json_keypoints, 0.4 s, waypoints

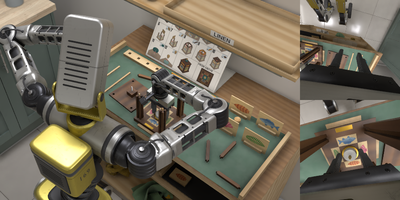R 415 -43 44, 0 0 -100, 9 100 0, 53. L 278 222 211, 0 0 -100, 10 100 0, 42. Base. Camera -459 -611 1235, 56 40 -73, 58 -82 0
{"right": {"points": [414.7, -42.6, 164.2, 411.6, -79.1, 44.2, 418.4, -6.2, 44.2]}, "left": {"points": [278.2, 222.0, 330.7, 280.7, 252.8, 210.7, 274.8, 191.4, 210.7]}, "base": [0.0, 0.0, 0.000]}

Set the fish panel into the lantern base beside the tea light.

{"right": {"points": [414.6, -42.4, 258.6, 411.6, -78.9, 138.6, 418.4, -5.9, 138.6]}, "left": {"points": [278.4, 221.9, 330.8, 280.9, 252.7, 210.8, 275.0, 191.4, 210.7]}}
